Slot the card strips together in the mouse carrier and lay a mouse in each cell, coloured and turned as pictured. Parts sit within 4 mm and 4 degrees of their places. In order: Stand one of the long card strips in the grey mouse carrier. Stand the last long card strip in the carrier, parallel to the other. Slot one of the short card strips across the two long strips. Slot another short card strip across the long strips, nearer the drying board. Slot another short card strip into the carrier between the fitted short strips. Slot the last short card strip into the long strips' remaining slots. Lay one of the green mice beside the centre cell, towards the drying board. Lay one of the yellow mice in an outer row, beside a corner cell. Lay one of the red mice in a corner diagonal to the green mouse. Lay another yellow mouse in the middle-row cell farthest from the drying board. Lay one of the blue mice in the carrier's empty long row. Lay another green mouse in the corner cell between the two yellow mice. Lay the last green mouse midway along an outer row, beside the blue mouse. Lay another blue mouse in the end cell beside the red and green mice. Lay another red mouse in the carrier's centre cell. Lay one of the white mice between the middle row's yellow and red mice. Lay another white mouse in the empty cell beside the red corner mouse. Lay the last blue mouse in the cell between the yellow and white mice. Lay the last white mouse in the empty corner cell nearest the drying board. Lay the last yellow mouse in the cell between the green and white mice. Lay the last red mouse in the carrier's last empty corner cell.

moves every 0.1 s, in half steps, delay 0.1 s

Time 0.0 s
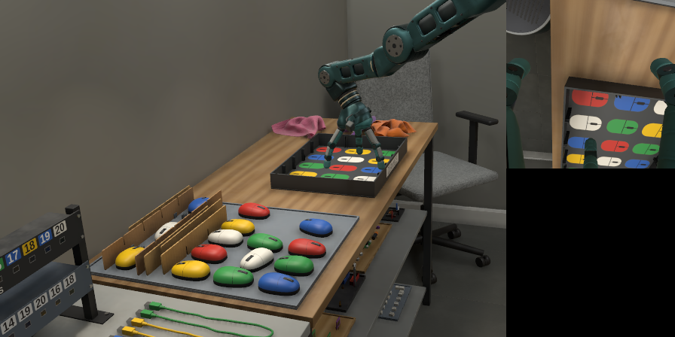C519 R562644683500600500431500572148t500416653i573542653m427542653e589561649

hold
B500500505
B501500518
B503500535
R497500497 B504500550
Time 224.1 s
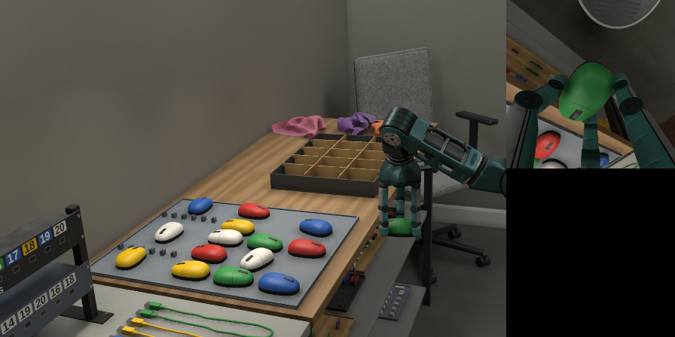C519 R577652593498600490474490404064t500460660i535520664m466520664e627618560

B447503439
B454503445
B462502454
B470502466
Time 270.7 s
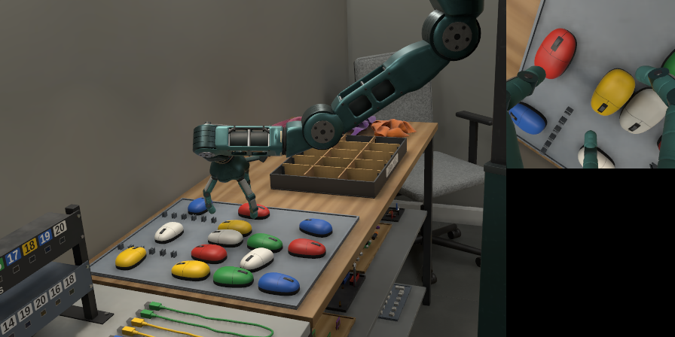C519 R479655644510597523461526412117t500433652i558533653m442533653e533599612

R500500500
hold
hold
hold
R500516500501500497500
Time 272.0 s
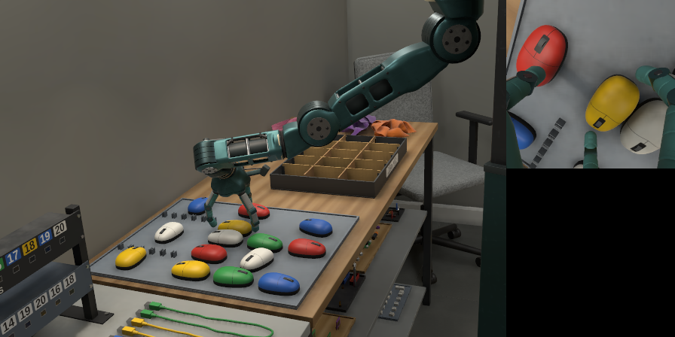C519 R480664644511596524461526412118t500433652i558533653m442534652e530597612

hold
Rt500505502i498499501m502499501
Rt500527507i490494505m515491505
Rt500554506i473484509m527484509
Rt500574494i463479508m536479508
Rt500575477i468481504m531482505
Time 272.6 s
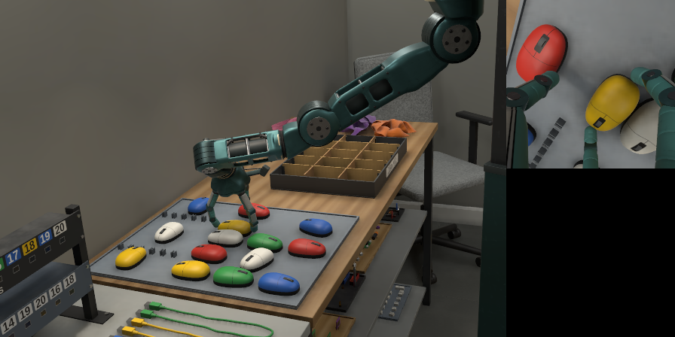C519 R479664644511596524461526412077t500470660i549528660m453527659e530597612

Rt500551476i472484501
Rt500526484i472484500m529483499
Rt500524482i470483499m531482498
Rt500508493i466480498m533481497
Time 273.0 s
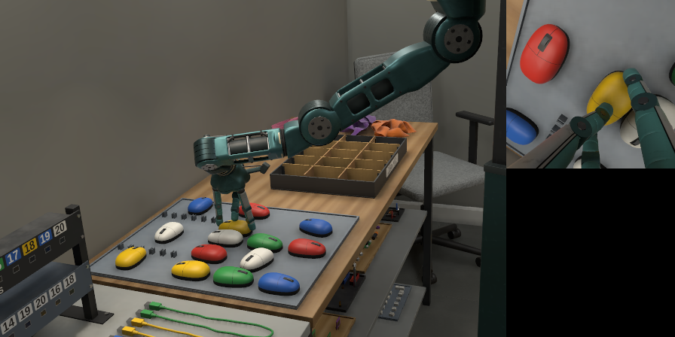C519 R479663644510597524461526412073t500529640i548527663m456525664e530597612

Rt500496503i479488501m519489500
Rt500496504
Rt500496504
Rt500496503
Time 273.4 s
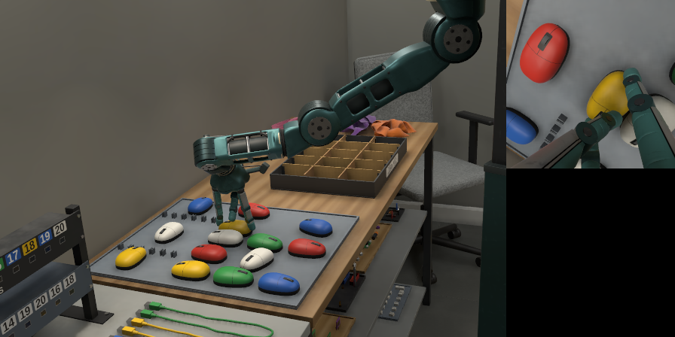C519 R479663644510597524461526411075t500532638i548528663m457525664e530597612

Rt500496503
Rt500496503i488492501m511494501
Rt500495503
Rt500495503
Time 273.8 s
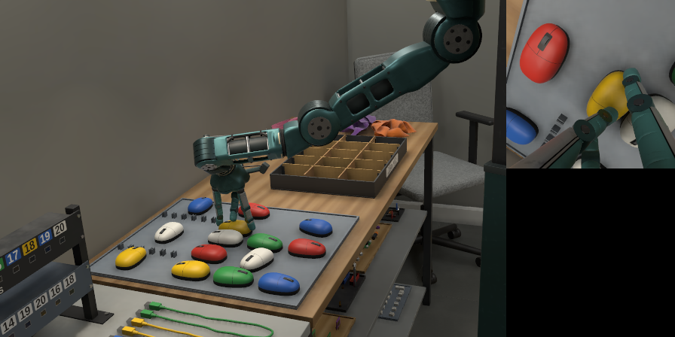C519 R479663644510597524461526411073t500528641i548528663m456525664e530597612

hold
hold
R504506501t500493504i490495501m507496501
R504496501
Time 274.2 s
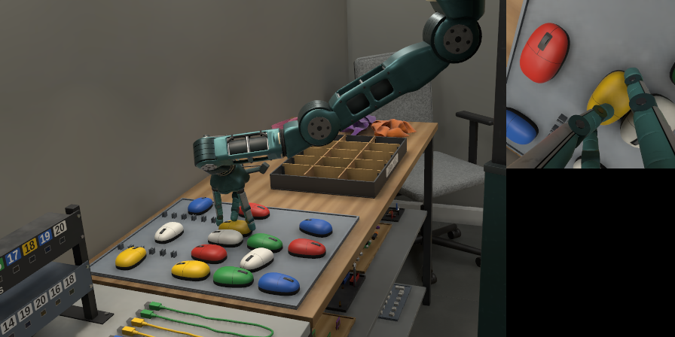C519 R479663644510597524461526411070t500523644i549528663m457525664e531598612

R504482501t500493504
R501470497498502501500t500493504i492495501m509494501
R496478487482502508500t500493504i494497501m506497500
R490494476465504515500t500493503i497499500
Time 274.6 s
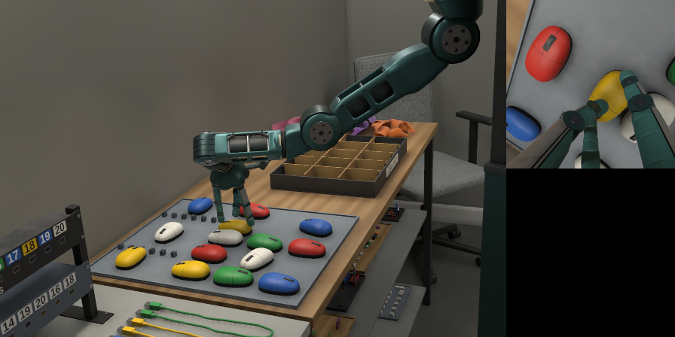C519 R479659643510597523461525411055t500515649i542524664m462522664e532600612

R486504471460506519500t500493503
R484504471460504519500t500493503
R491502480474502511500t500493503
R498500492t500493503
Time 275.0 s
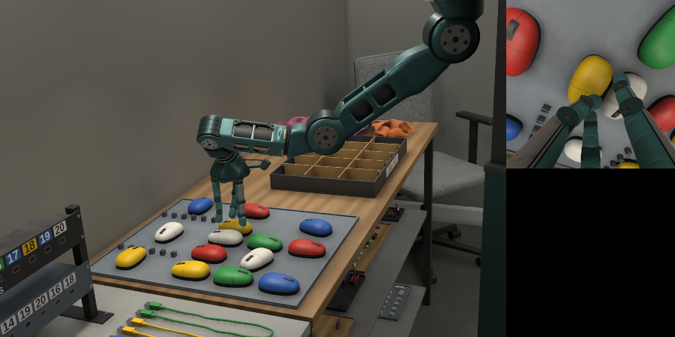C519 R476659637497600496457495410039t500506653i535520664m469518664e535604617

Rt500493503m495503500
Rt500493502
Rt500493502
Rt500492502
